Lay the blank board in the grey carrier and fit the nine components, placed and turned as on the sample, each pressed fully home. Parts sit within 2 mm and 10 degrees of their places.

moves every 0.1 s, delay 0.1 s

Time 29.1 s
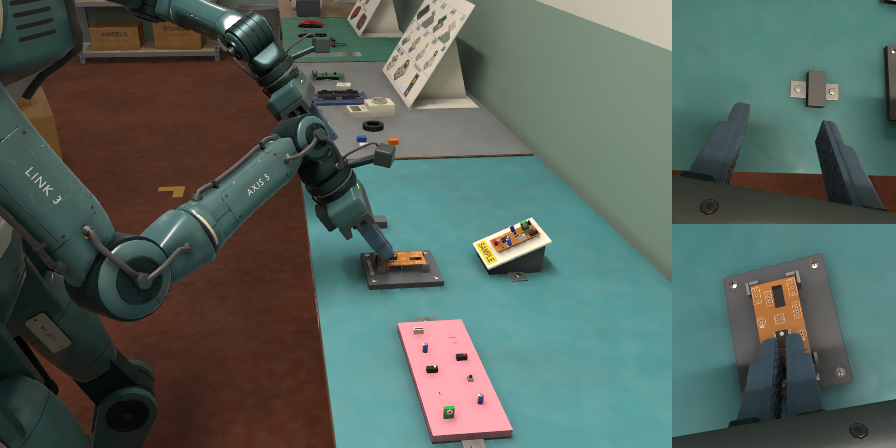C527 R517613448557582506510500401006e443584386 L497590500559581498497500400050e413537553

R500507500
R500502500
R500500500
R500497500
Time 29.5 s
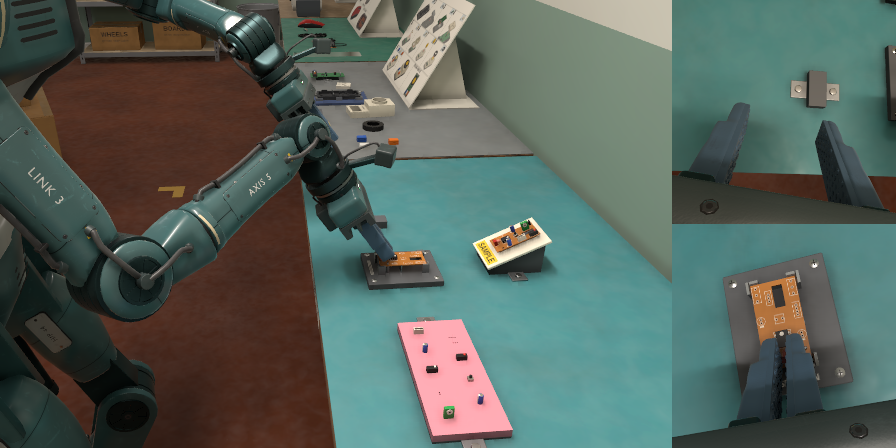C527 R517613448555583506510500401006e443584386 L497591500559581498497500400050e413538554

hold
hold
hold
R500502500
R500504500500500500510
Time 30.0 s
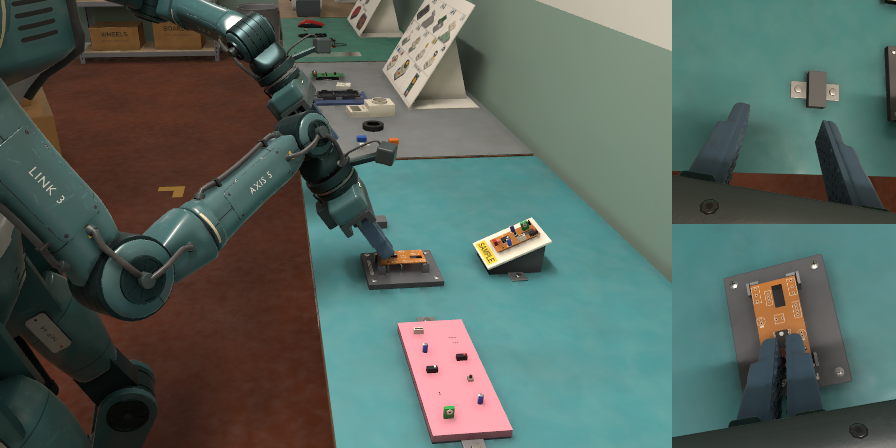C527 R517613448555583506510500401006e443583386 L497590500559581498497500400050e413537554

R500503500500500500504
R500499500
R500492499
R501484497500500500511
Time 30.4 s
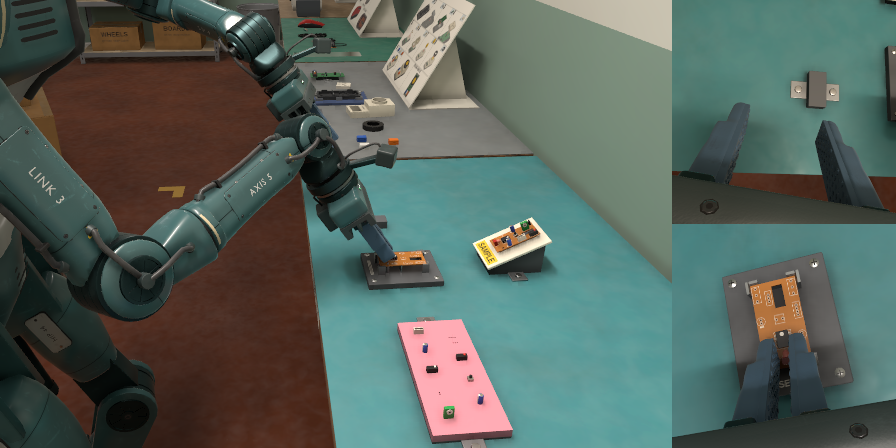C527 R517613448555583506510500401009e443583386 L497591500559581498497500400050e413537554

R505482486
R509485473e502501484
R513493459e500502475
R516499451e499502467
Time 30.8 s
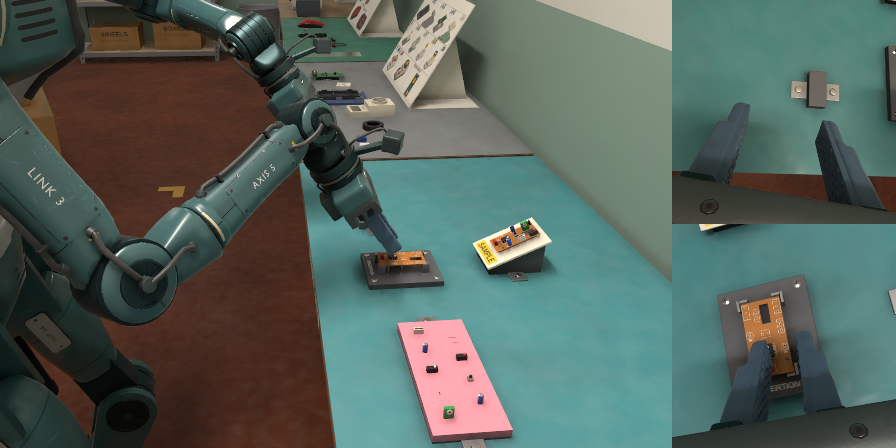C527 R520606440555583506510500401020e444584379 L497590500559581498497500400050e413537554

R518501448
R517502448
R517501447500500499500
R517501448e497496467
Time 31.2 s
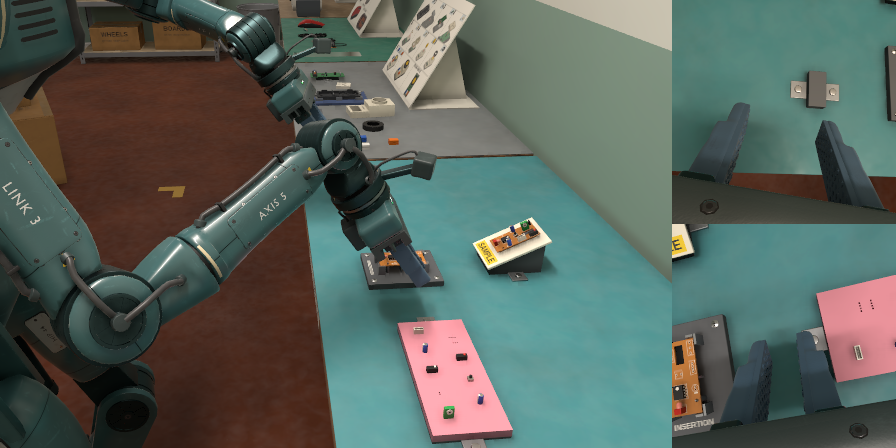C527 R527607420555583506510500401020e445583367 L497591500559581498497500400050e413537554

R517503451e497495472
R515503456e498494475
R512505463e498494479
R510507470e497496484
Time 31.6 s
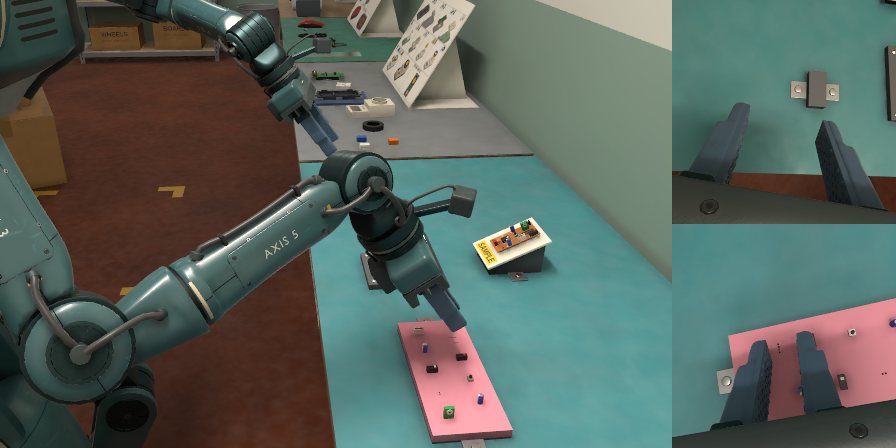C527 R535608396556583506510500401020e444580352 L497590500559581498497500400050e413537554

R508508476
R506507482
R504504490
R501502497
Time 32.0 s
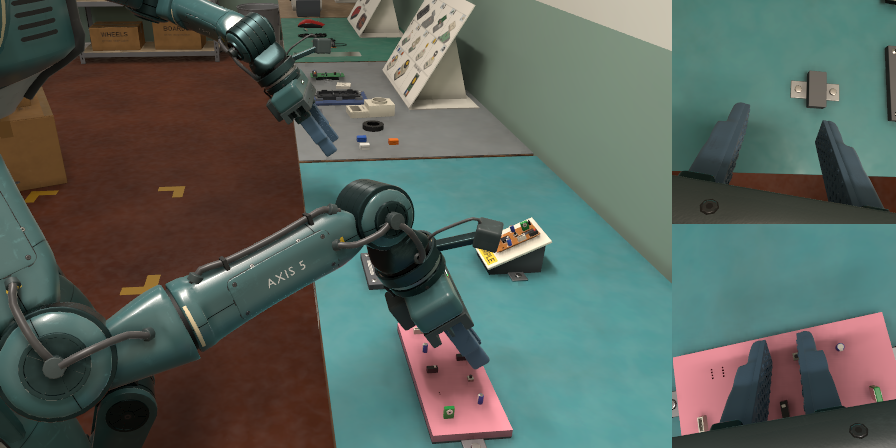C527 R538611387556583506510500401020e443579348 L497591500559581498497500400050e413537553

hold
hold
hold
R500506501
R500512501500499500500
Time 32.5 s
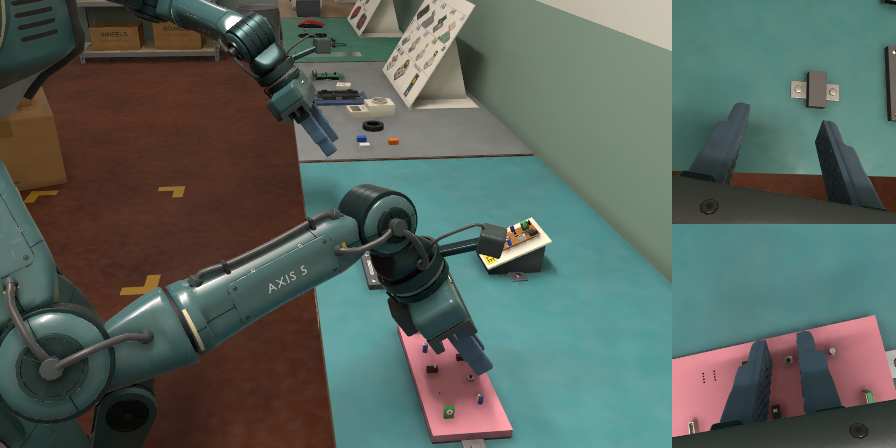C527 R538611387556583506510500401020e443579348 L497590500559581498497500400050e413537553

R499513500
R499510500
R500505500
R501503500
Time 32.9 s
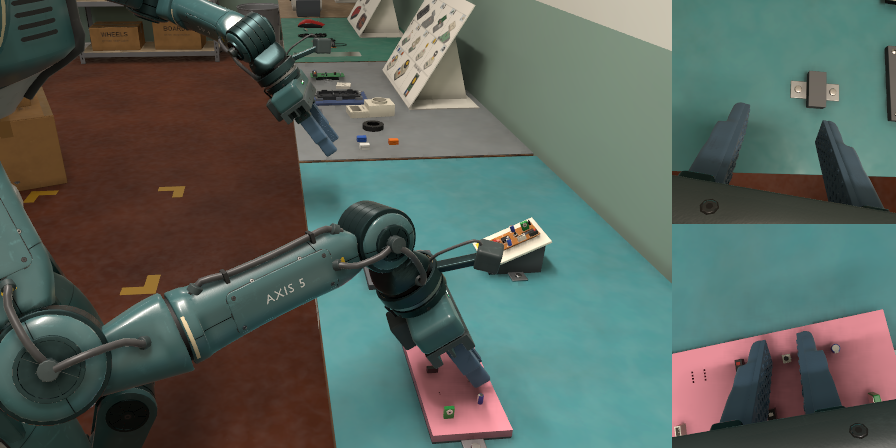C527 R538616387556583506511500401020e442580348 L497590500559581498497500400050e413537553

hold
R500500500
R500499500500500499480
hold
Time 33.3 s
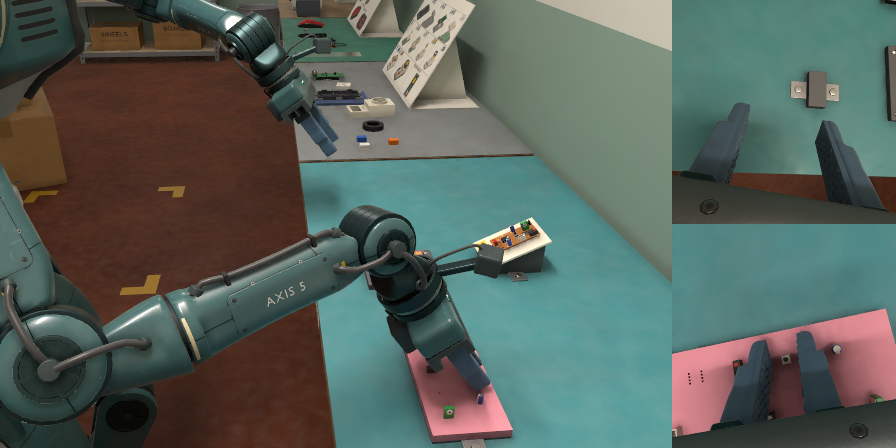C527 R538617387556583506511500401020e442580348 L497591500559581498497500400050e413537553

R500500500
hold
hold
hold
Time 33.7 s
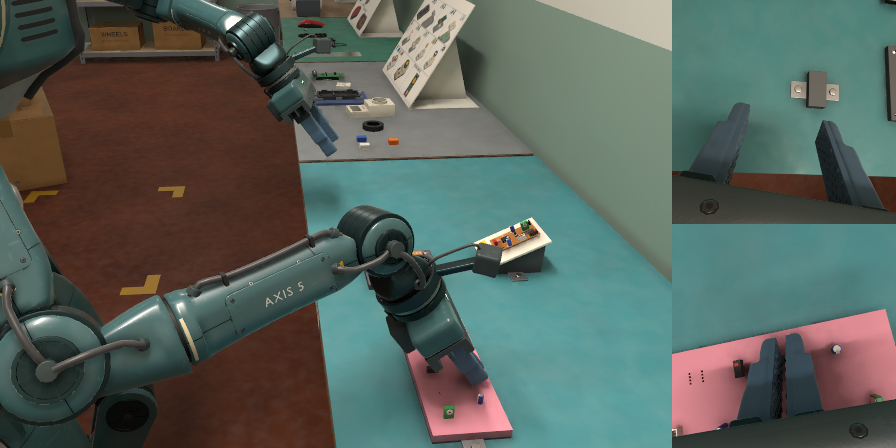C527 R538617387556582506511500401005e442580348 L497591500559581498497500400050e413537553

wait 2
R500492500
R499483502
R497477512e506500506
R495478524e507502515
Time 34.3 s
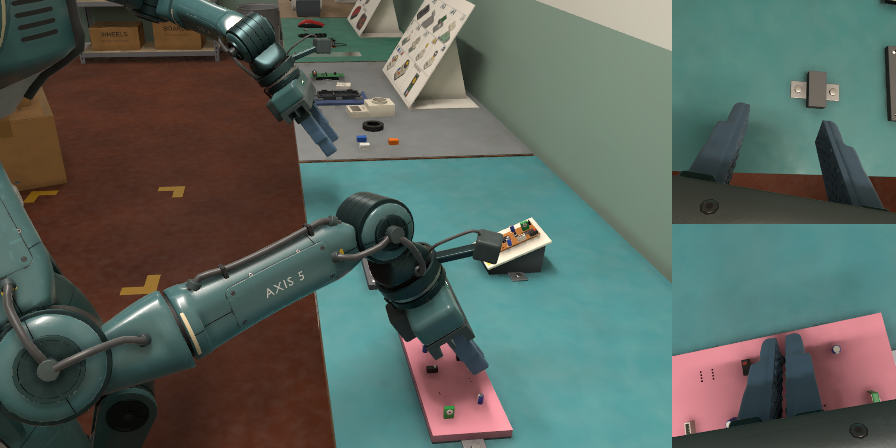C527 R538612388556582506511500401005e442579347 L497591500559581498497500400050e413537553

R493486538e508504523
R491495549e507505530
R489500554e506506534
R489500554e505504535
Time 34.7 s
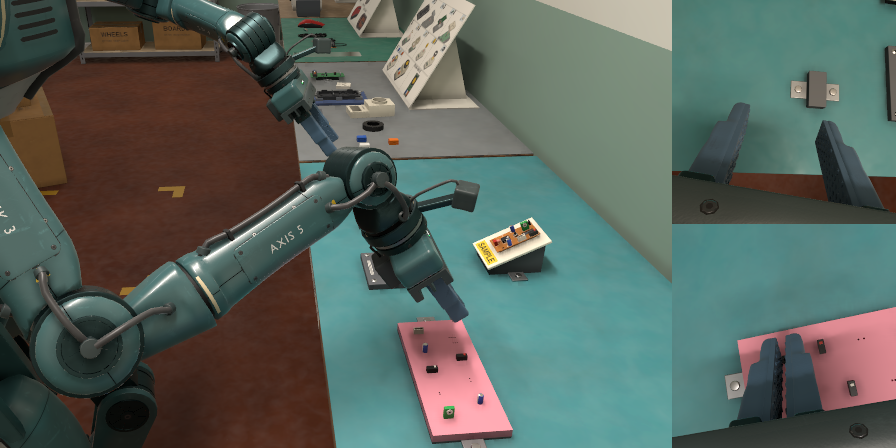C527 R534607409556582506511500401005e446582361 L497591500559581498497500400050e413537553

R488501553e505503536
R489501554e505501537
R489501554500501500500e504498538
R489500552e503496538
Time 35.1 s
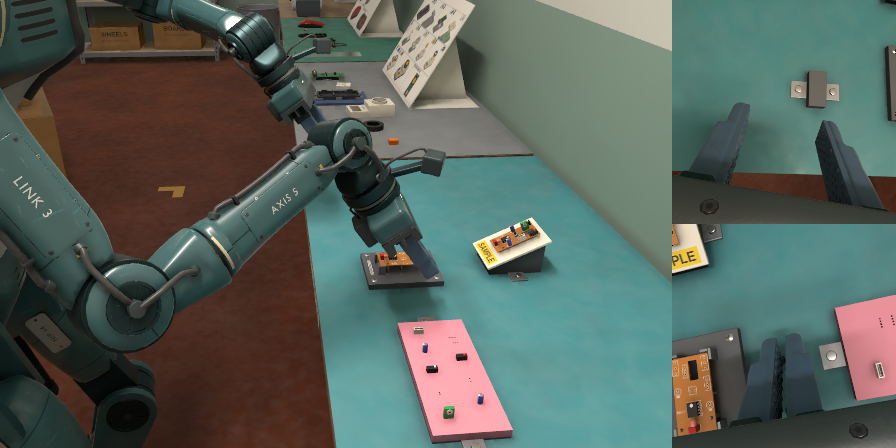C527 R529607433556582506510500401005e448582377 L497590500559581498497500400050e413537553

R490502546e502496533
R492504538e501496527
R495509523
R498514509
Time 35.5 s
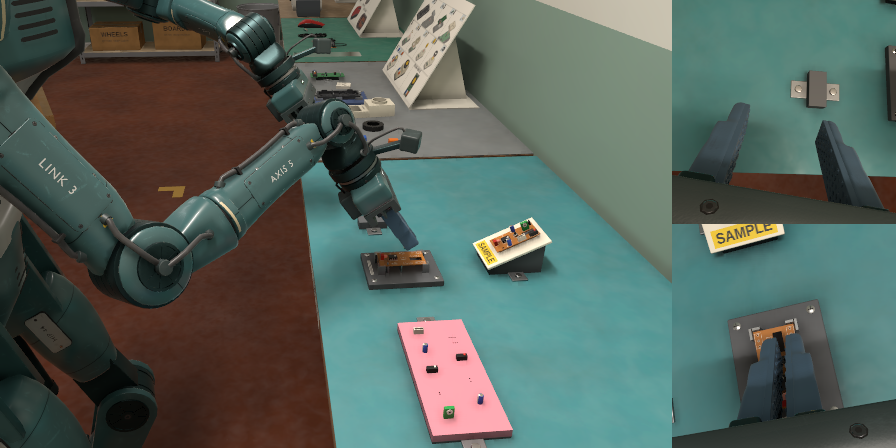C527 R525609449557582505510500400005e448580389 L497591500559581498497500400050e413537553

R499511501
R500504500
hold
hold
R500501499
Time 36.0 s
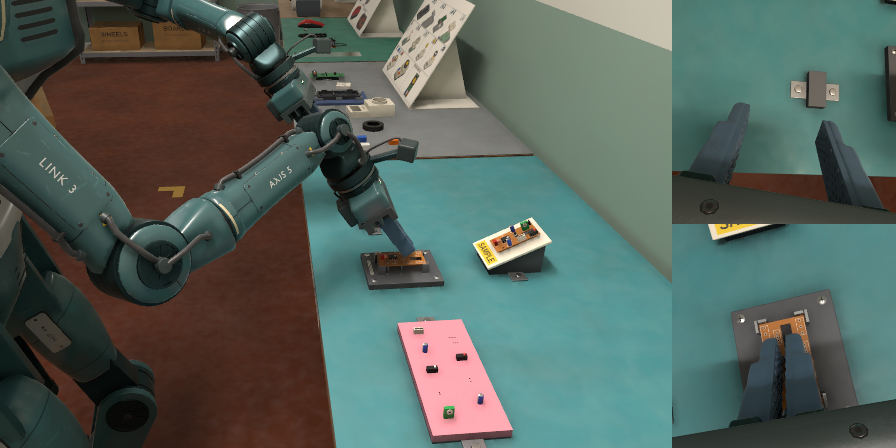C527 R525612449556582506510500401005e447581389 L497591500559581498497500400050e413537553

R500503499500499501500
R500504500
R501503500500500500500
R500503500
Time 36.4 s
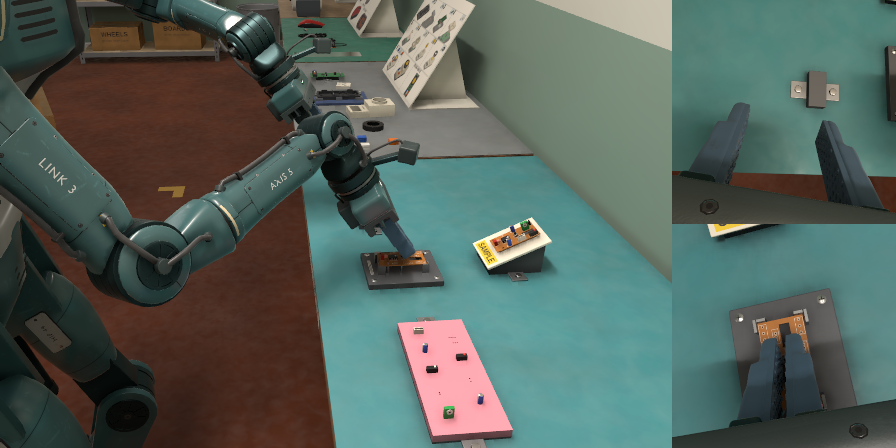C527 R525613449556582506511500401005e447581388 L497590500559581498497500400050e413537553

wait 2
R500502500
R500501500
R501501501
hold
R501502500
